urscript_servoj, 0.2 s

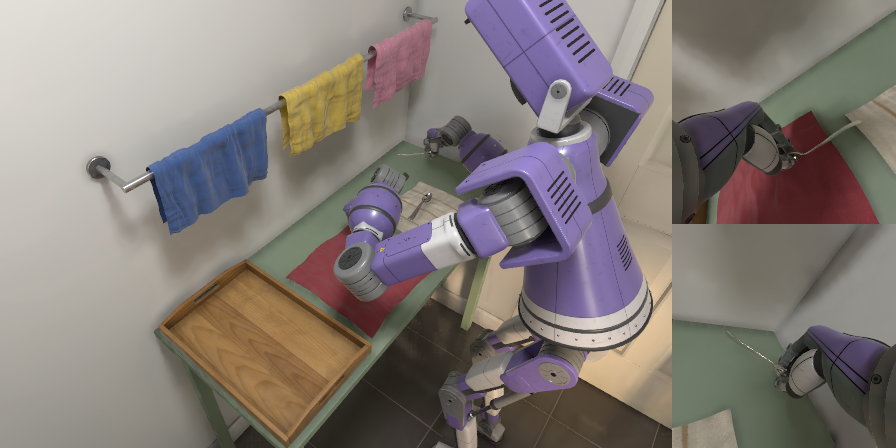R joints 27 15 4 108 -16 -80 40, 498 -361 86, 14 -12 -98, 71 -68 18, 2, tips 16 38 123, 24 58 125, 6 53 125, -10 43 55. L joints 66 31 -70 108 26 -88 72, 461 60 73, -14 -1 -99, -99 -7 14, 0, tips 15 -35 124, 23 -49 125, 6 -49 125, -10 -43 56. Torso joints 482. Base. Camera -116 832 972, 49 -55 -68, -76 -65 -2
servoj([0.4754, 0.2583, 0.0693, 1.8826, -0.2748, -1.3927, 0.6981]) # right
rq_move(250) # right
set_thumb([0.016, 0.038, 0.123]) # right
set_index([0.024, 0.058, 0.125]) # right
set_middle([0.006, 0.053, 0.125]) # right
set_ring([-0.010, 0.043, 0.055]) # right
servoj([1.1556, 0.5384, -1.2205, 1.8920, 0.4620, -1.5298, 1.2593]) # left
rq_move(255) # left
set_thumb([0.015, -0.035, 0.124]) # left
set_index([0.023, -0.049, 0.125]) # left
set_middle([0.006, -0.049, 0.125]) # left
set_ring([-0.010, -0.043, 0.056]) # left
set_torso([0.482])
set_base([0.000, 0.000, 0.0000])

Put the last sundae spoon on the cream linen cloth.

servoj([0.3977, 0.2878, 0.0534, 1.9651, -0.2035, -1.3367, 0.6316]) # right
rq_move(255) # right
set_thumb([0.017, 0.044, 0.121]) # right
set_index([0.023, 0.055, 0.124]) # right
set_middle([0.006, 0.049, 0.123]) # right
set_ring([-0.010, 0.042, 0.056]) # right
set_thumb([0.015, -0.041, 0.123]) # left
set_index([0.022, -0.045, 0.123]) # left
set_middle([0.006, -0.045, 0.123]) # left
